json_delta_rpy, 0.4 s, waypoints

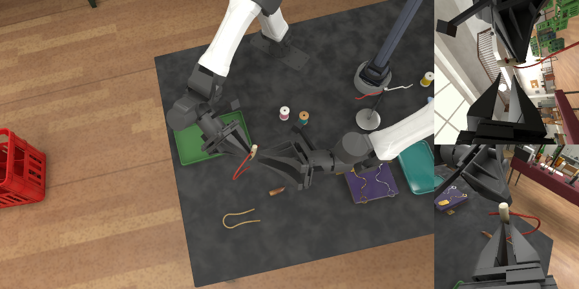R 471 -110 214, 21 92 -32, 88 -4 47, 11. L 464 -73 237, 71 -67 21, 50 28 -82, 21. Camera 719 114 1128, -22 -31 -93, -62 78 -11

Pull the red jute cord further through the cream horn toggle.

{"right": {"position": {"x": 0.2, "y": 0.0, "z": -0.2}, "grip": 0.10}, "left": {"position": {"x": -24.5, "y": -6.9, "z": -11.5}, "rotation": {"roll": -0.1, "pitch": -0.1, "yaw": 0.0}}}
